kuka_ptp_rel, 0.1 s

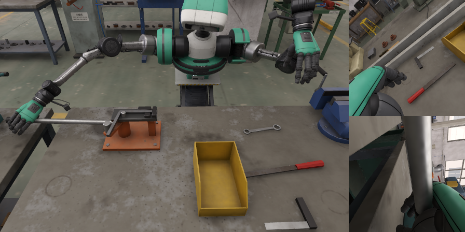R joints -43 122 -11 44 -109 -14 -146, 554 -826 45, 23 -69 -69, 97 9 23, 21, tips 15 29 124, 21 65 125, 4 65 125, -12 65 122, -27 67 109. L joints 104 38 -34 86 56 -115 26, 565 264 328, 1 0 -100, -100 -1 -1, 96, tips 15 12 123, 21 -106 124, 4 -106 125, -13 -107 122, -28 -104 102. Torso joints 162. Camera 1270 -165 707, -77 1 -64, 1 100 0

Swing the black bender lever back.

R: PTP_REL {A1 -0.04, A2 0.01, A3 -0.01, A4 -0.04, A5 -0.01, A6 -0.02, A7 0.05}
R: GRIP(6.1)
